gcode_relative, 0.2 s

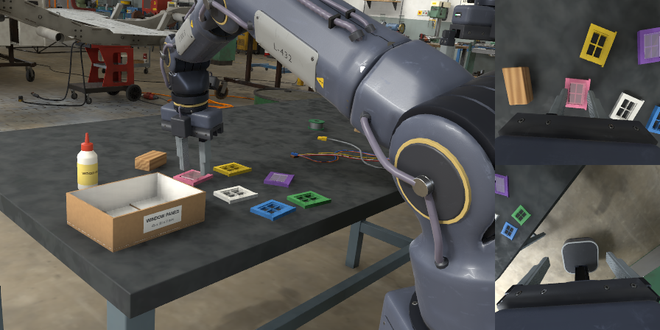R 446 4 238, 0 0 -100, 0 -100 0, 110. L 639 440 28, 15 -10 -98, -53 -84 0, 38. Camera -308 419 328, 95 -8 -29, -6 -100 8

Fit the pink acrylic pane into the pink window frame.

T2 G91 G1 X-0.2 Y0.2 Z-1.6
